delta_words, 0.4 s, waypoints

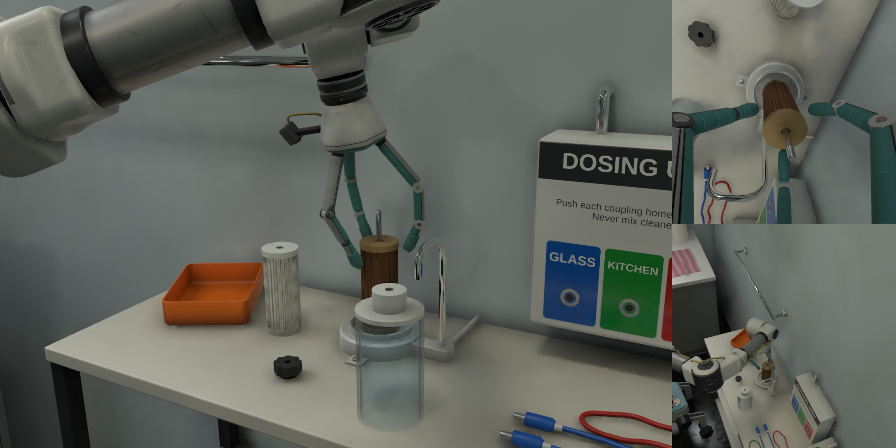R 46 314 948, 19 98 9, 68 -20 70, 67, tips 0 -40 200, 34 20 199, -35 20 199. Base. Camera 456, -1 28 96, 100 3 0

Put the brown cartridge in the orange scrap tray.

R down 7 tipaway 0 open 1t500501500i500500500m500500500 B500500500
